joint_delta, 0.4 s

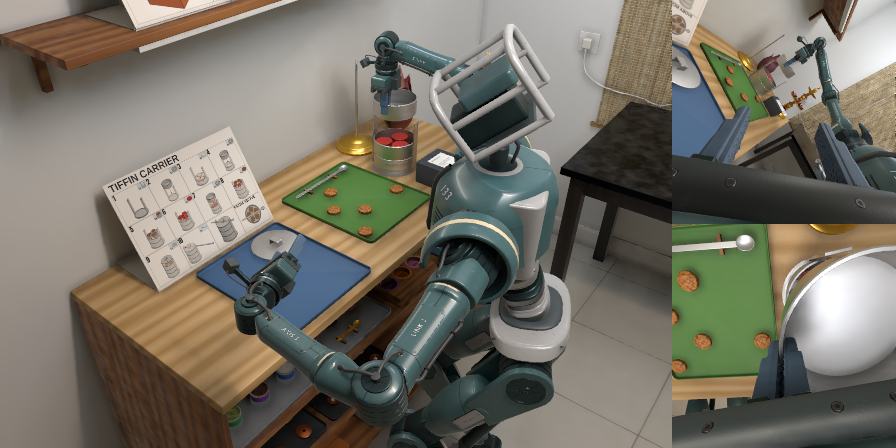R joints 128 78 -112 74 -86 106 8, 407 -571 235, 0 1 -100, -22 -97 -1, 4. L joints 50 71 -53 101 -12 62 -44, 429 194 245, 3 -100 0, -70 -2 71, 68. Torso joints 327. Base. Camera -11 1172 1050, 26 -78 -57, -95 -30 -3

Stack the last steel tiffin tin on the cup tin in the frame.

R497503499497494496503497 B500500500
